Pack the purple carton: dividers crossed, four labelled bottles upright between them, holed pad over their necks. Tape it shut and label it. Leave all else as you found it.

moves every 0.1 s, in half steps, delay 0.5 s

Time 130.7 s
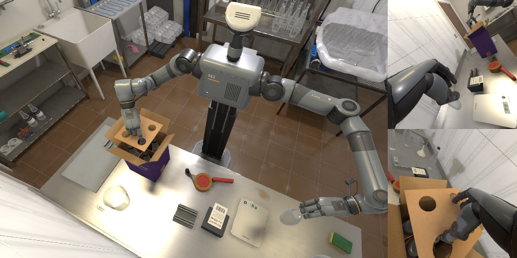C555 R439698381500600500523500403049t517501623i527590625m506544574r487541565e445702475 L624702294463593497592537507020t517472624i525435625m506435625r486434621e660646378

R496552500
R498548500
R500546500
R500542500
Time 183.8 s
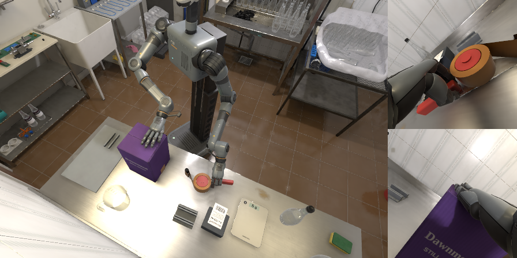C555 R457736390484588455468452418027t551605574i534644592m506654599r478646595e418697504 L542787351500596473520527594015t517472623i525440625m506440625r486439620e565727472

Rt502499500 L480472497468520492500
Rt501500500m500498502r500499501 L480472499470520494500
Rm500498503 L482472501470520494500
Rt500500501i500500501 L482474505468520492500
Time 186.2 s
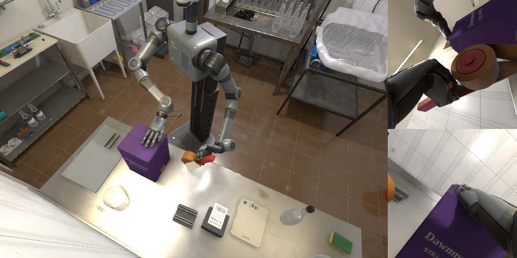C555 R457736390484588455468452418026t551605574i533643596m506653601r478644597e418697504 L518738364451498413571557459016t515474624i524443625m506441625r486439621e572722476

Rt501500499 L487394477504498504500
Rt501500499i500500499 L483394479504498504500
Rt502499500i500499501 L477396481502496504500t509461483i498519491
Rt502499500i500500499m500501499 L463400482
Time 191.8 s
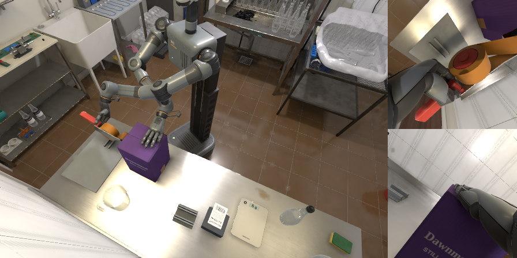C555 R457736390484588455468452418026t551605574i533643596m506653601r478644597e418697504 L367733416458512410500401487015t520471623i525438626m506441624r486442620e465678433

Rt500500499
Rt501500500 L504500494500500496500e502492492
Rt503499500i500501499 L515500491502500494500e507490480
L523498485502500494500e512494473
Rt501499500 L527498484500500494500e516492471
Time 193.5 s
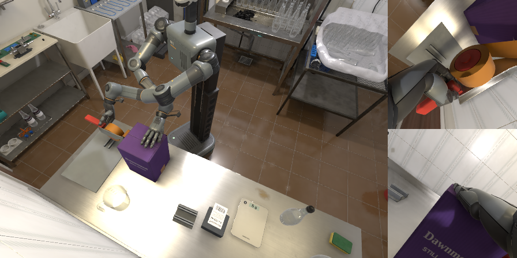C555 R456736390484588455468452418027t554604574i533642597m506653601r478644597e418697504 L375731413458515411496401485015t514471623i525439625m506439625r486438621e470675422

Ri500501496 L504456496503500510500
Ri500502495 L504450496509500521500
Ri500502494 L506448496514500527500
Rt500500501i500501500r500499502 L510446495514500529500
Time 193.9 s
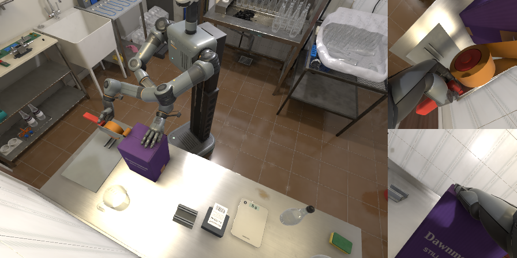C555 R457736390484588455468452418026t552605574i533642597m506653601r478644597e418697504 L377723411459515410496401485015t516472623i525439625m506440625r486439621e471672419

Ri500500501 L515446491514500531500e540482460
L517446489514500531500
Rt501499500i500498503r500499502 L519448487514500531500
Rm500499501 L519450487514500531500t503466486
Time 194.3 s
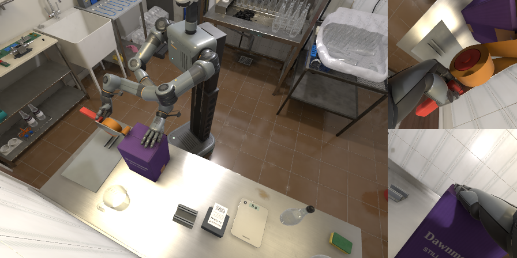C555 R456736390484588455468452418027t552605574i533643595m506653601r478644597e417697505 L377713411457514411504402482015t516472623i525439625m506440625r486440620e474668415

L523452485514500531500
Rt501500500i500499501 L525454485514498531500
Rm500499501r500498502 L529458484514498531500
Rr500499500 L531460484514500531500
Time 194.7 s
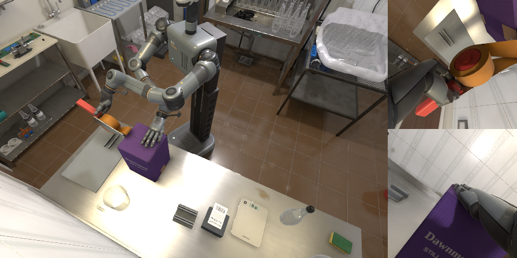C555 R457736390484588455468452418027t552605574i534644594m506653601r478645596e418697504 L380702410454514413527408471015t516472623i525439625m506440625r486440620e483665406

Rm500499502r500498501 L533462480514500531500
Rm500501500r500500499 L535464480514500531500
Rr500500499 L537468480514500531500
Rr500500499 L539470480514500533500
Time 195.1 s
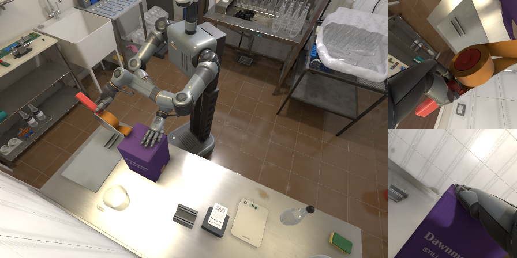C555 R456736390484588455468452418027t552605574i533643596m506653601r478645597e417697505 L384691407451513414548422461015t517472623i525439625m506440625r486440620e495666399

Rr500500499 L539474478512498533500
Rr500500498 L541476476514498531500
Rr500500498 L543480477514500531500
Rr500501497 L545484477514500531500
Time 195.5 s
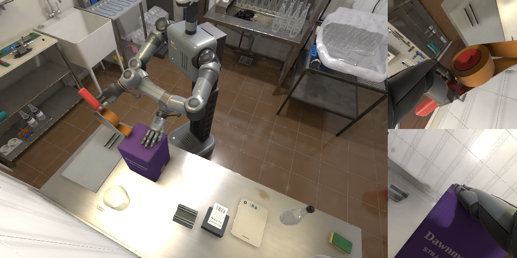C555 R457736390484588455468452418026t552605574i533643596m506653602r478644598e418697504 L391683404448510415565441453015t517472623i525439625m506440625r486440620e509668394

Rr500501496 L545488477514498531500e572522508
Rt501500500r500502495 L548490475514498533500e569526514
Rm500497503r500502494 L548496475514500533500e569538522
Rr500501497 L548500473514500533500t505464485e566544528
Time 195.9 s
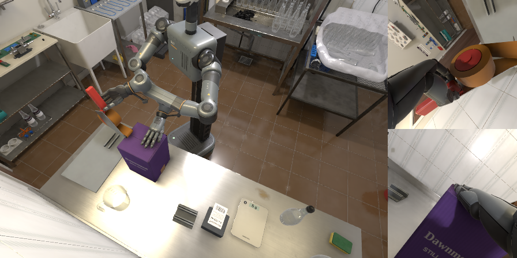C555 R457736390484588455468452418027t552605574i533643596m506653601r478644598e418697504 L400677400446506416577464448015t516472623i525440625m506440625r486440620e524672393

Rt499500500i500499501m500498502r500499503 L548502473514498531500e560552534
Rt499500500m500500499r500498505 L546506475514498531500e554560539
Rr500496506 L543508477511498523500
Rr500499502 L539512476507498512500
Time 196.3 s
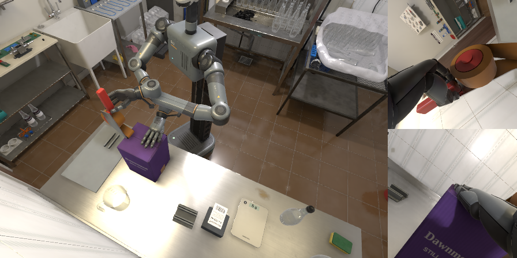C555 R457736390484588455468452418027t552605574i533643596m506654601r478645595e418697504 L410674395445503416583490445015t515473623i525441625m506440624r486439621e540677394

L535512478506498506500
L531514478504498504500t508464485i498521490r500506498
L519514483
Rm500500501 L507514490
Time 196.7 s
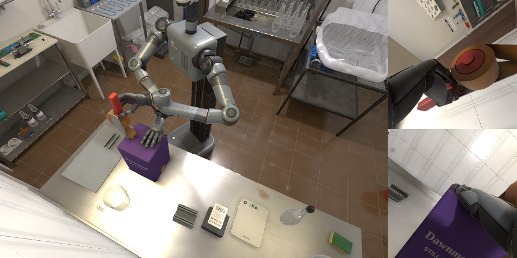C555 R457736391484588455468453418026t552605574i533643596m506653602r478646595e418697504 L421673390445498416582516446015t513473623i524442625m506440625r486438621e553687401

hold
hold
R503510514502498502500
R510508531502496502500i500500501
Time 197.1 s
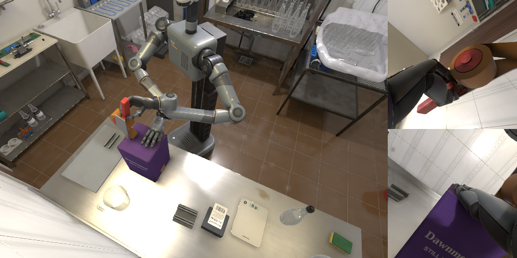C555 R457736391484588456468453418026t552605574i533643596m506653601r478645596e418697504 L429673386446497416581524447015t515473623i525441625m506440625r486439621e562692408

R519502555502490502500m500501499
R522494575504486500500e459498542
R515486591508480500500i500500499m500499501r500499501
R502484596510474501500t502500500i500501498 L496514496
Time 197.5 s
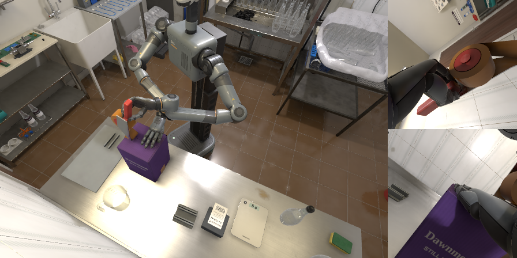C555 R457736391484588456468453418026t552605574i533643596m506653601r478645596e418697504 L431673385446497416581524447015t516473624i525441625m506441624r486440620e563693409

R492484596510470499500t503499500m500499501e433468578 L509514490
R483482593510468499500t503499500i500501498e435454582 L525514483
R467482582510468501500t503499500e437438586 L539512476
R452484571510466501500 L546512473
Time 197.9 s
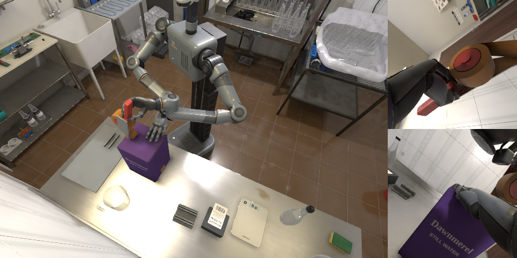C555 R461735402487589456474454415027t552605574i533643597m506654600r478645597e412698511 L431673385446497416581524447015t516473624i525441625m506441624r486440620e563693409

R435486556510466501500 L548510471
R421486545510466501500 L550508471
R412484537510466503500 L550506471
R408484533508466502500 L550506473
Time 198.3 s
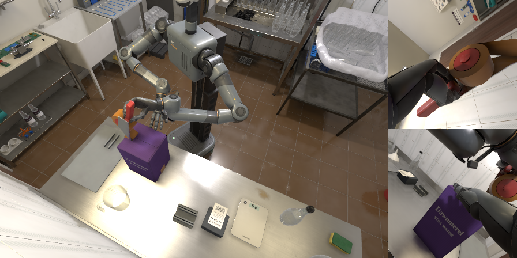C555 R461731423496591460493459409026t555604574i533641599m506653602r478644597e398691527 L433673384446497416581525447015t517473624i525440625m506441624r486441620e566693410

R406484529508466500500 L550506473t500465486i498525489m500510495r500501500
R406482525508466500500 L550506471
R407480515508468502500e522360467 L548506471
R408480501508470504500 L546506473500500500500
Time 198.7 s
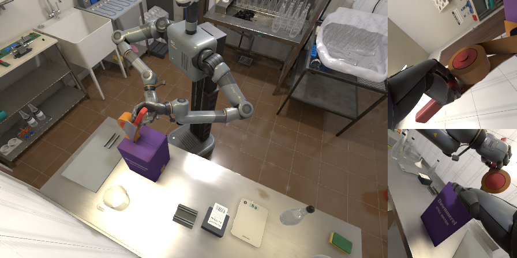C555 R448728436505594466517465408027t558603574i533640600m506653602r478644597e388674546 L444674378446498416581525447015t520472623i525438625m506442624r487444619e575697420

R407480486512468507500 L541506476502500502500
R410476471512468507500e527452419 L539506476502498504500t499465485r500501500
R414472455512470509500e517494421 L539506476502498504500
R419474445511470511500e511524420 L541506476502500504500
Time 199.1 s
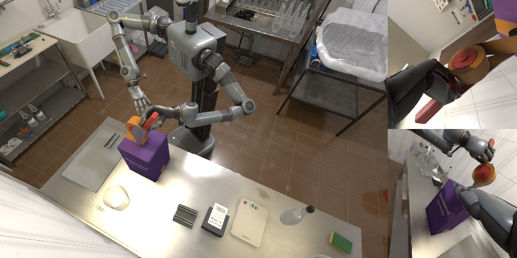C555 R428725443512596473541471414027t558603574i533640600m506653602r478644597e387647552 L455674373446498416581525447015t521472623i525438625m506442624r487444619e580702430

R429476442511472511500e509544422 L541506476502500506500t498465485r500502500
R437478444509476511500e510554426 L541506476503500510500
R452484457508484506500e511550443 L541508476509498521500
R467488474504490504500e510534461 L545512477512498529500t498466485i498526488r500504499
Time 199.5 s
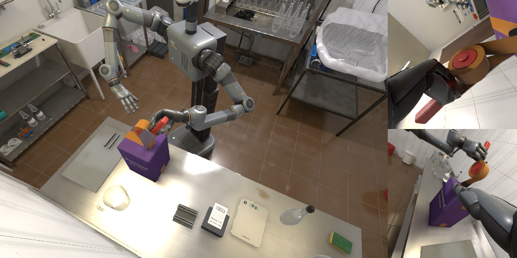C555 R409720441514597482562477425027t558603574i533640600m506653602r478644597e393629538 L465674368446497416580528448015t520472624i525438625m506442624r487444619e581708439

R483492489e505516480 L547510479514500533500t501464485i498522490r501507497
R494496500500500502500 L545512481514500533500t507461485i499516493r501510496
L545516481514498533500
L543520481516498533500
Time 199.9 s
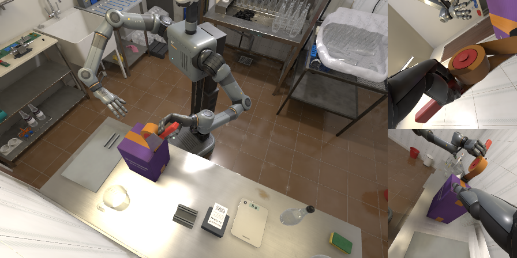C555 R393714429509599492578488439027t558603574i533640600m506653602r478644597e395638521 L475675363446497416578534448015t520472624i525438625m506441624r487444620e580713446

L543526481516500533500e444530533
L541530480516500533500t509460484m500509496e444528529
L539534480516498533500e452522525
L537532482516498533500e459516520
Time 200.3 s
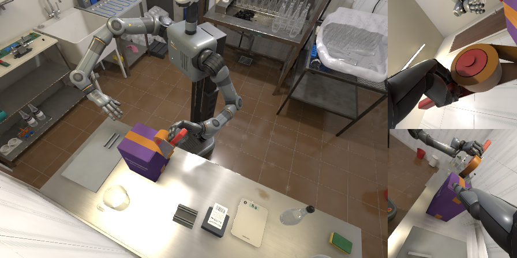C555 R389713426507600495581491442027t558603574i533640600m506653602r478644597e397642516 L485678358447494415569556454015t512475624i524445624m506442624r486439622e570723457

L535536484516500533500e459512520
L533540486516500533500e457512518
L529542488516500533500e459510518
L525542489516500533500t510460484i499515494m500508497r501510496e459508516
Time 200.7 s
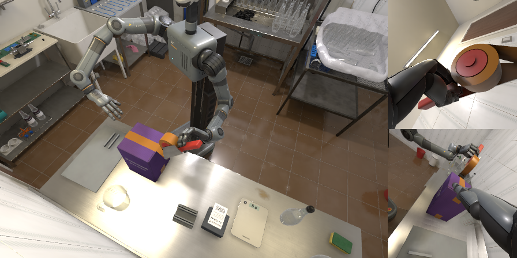C555 R389713426507600495581491442027t558603574i533640600m506653602r478644597e397642516 L495684353450492414553576462016t512476624i524445624m506442624r486440621e559729464

L521544491516498533500e461506514
L519546491516498533500
L516550493516500533500e471504510
L512552497516500533500e479502511
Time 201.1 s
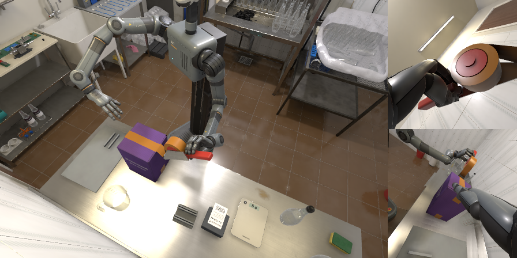C555 R389713426507600495581491442027t558603574i533640600m506653602r478644597e397642516 L503693349452490413532590472016t513476624i524445624m506442624r486440621e550732468

L508552496516500533500e485502511
L506550498514500533500t510460484e488502507
L504540500512500527500e494500506
L500528500511500519500e502498504
